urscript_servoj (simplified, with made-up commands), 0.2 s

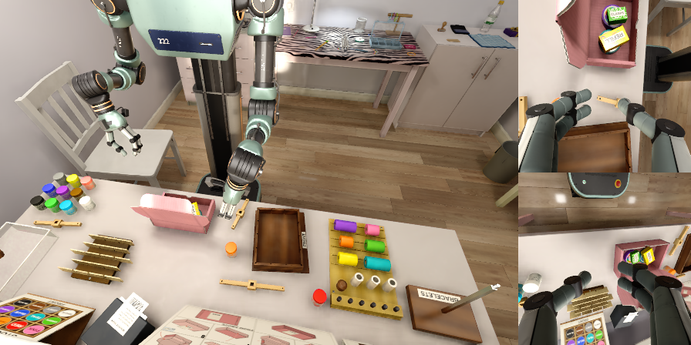R joints -22 17 138 31 -97 -74, 333 -201 202, 23 30 -93, -5 96 29, 34, tips 0 -26 145, 12 25 147, -12 25 147. L joints 14 2 92 21 -111 7, 468 180 150, -10 -30 -95, -99 0 10, 35, tips 0 26 146, 12 -25 146, -12 -25 146. Torso joints 805. Base. Camera 908 347 817, -66 -10 -74, -15 99 1
right: servoj([-0.3778, 0.2907, 2.4026, 0.5326, -1.6844, -1.2898])
right: rq_move(186)
right: set_thumb([0.000, -0.026, 0.145])
right: set_index([0.012, 0.025, 0.147])
right: set_middle([-0.012, 0.025, 0.147])
left: servoj([0.2516, 0.0408, 1.6097, 0.3721, -1.9449, 0.1237])
left: rq_move(185)
left: set_thumb([0.000, 0.026, 0.146])
left: set_index([0.012, -0.025, 0.146])
left: set_middle([-0.012, -0.025, 0.146])
set_torso([0.805])
set_base([0.000, 0.000, 0.0000])

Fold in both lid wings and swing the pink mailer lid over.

right: servoj([-0.2230, 0.2393, 2.3395, 0.5713, -1.8009, -1.0049])
right: set_thumb([0.000, -0.027, 0.145])
left: servoj([0.3820, 0.0619, 1.4133, 0.5669, -1.9129, 0.2960])
left: rq_move(186)
left: set_thumb([0.000, 0.027, 0.145])
left: set_index([0.012, -0.025, 0.147])
left: set_middle([-0.012, -0.026, 0.146])
set_base([0.000, 0.000, -0.0001])
